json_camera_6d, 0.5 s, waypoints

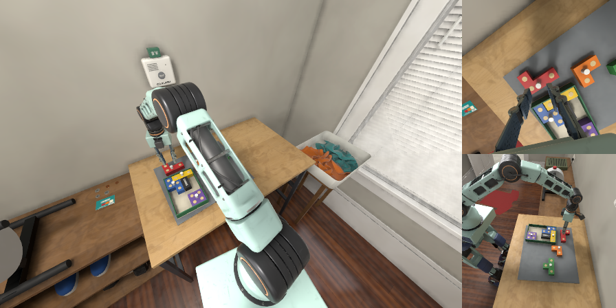R -327 32 809, -1 70 71, 96 -19 19, 40. Base. Camera 703, 0 -70 -71
{"arm": {"position": [-0.327, 0.032, 0.809], "rotation": [-0.269, -0.687, 0.675, 0.963, -0.188, 0.192], "gripper": 0.040}, "base": [0.000, 0.000, 0.000]}

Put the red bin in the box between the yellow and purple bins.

{"arm": {"position": [-0.327, 0.047, 0.826], "rotation": [-0.269, -0.689, 0.673, 0.963, -0.188, 0.193], "gripper": 0.040}, "base": [0.000, 0.000, 0.000]}
